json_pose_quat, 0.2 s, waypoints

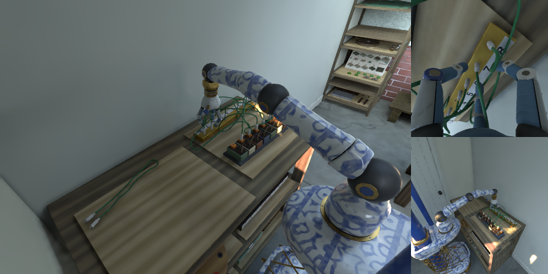R 710 -78 922, 4 -1 -100, 100 0 4, 53, tips 0 -33 147, 32 19 146, -29 17 146. Base. Camera 101 562 1537, 56 -55 -63, -72 -69 -3
{"arm": {"position": [0.710, -0.078, 0.922], "rotation": [0.017, 0.706, 0.708, 0.008], "gripper": 0.053, "thumb": [0.000, -0.033, 0.147], "index": [0.032, 0.019, 0.146], "middle": [-0.029, 0.017, 0.146]}, "base": [0.000, 0.000, 0.000]}

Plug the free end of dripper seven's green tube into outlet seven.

{"arm": {"position": [0.704, -0.077, 0.955], "gripper": 0.057, "index": [0.036, 0.021, 0.146], "middle": [-0.031, 0.018, 0.146]}}
